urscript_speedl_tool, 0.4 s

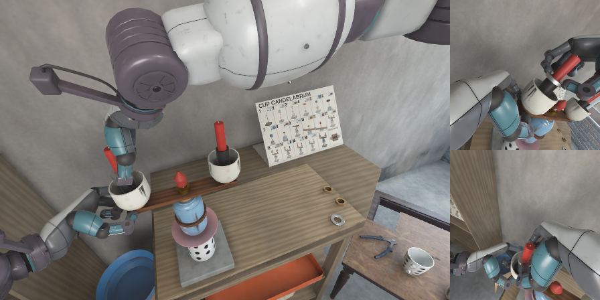R -232 258 300, -28 93 -24, -46 9 88, 20, tips 24 30 133, 25 85 135, 9 56 78. L -235 362 298, 89 37 28, 30 0 -95, 19, tips 24 -30 133, 26 -85 136, 9 -55 78. Camera 652, -6 59 80, 100 10 0

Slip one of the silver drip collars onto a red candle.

speedl(in_tool([0.000, 0.000, 0.000, 0.00, 0.00, 0.00]), a=5) # right
rq_move(209) # right
set_thumb([-0.001, -0.014, 0.006]) # right
set_index([-0.002, 0.019, 0.006]) # right
set_middle([0.000, 0.000, 0.000]) # right
speedl(in_tool([0.000, 0.000, 0.000, 0.00, 0.00, 0.00]), a=5) # left
rq_move(245) # left
set_thumb([0.000, 0.000, 0.000]) # left
set_index([0.000, 0.000, 0.000]) # left
set_middle([0.000, 0.000, 0.000]) # left
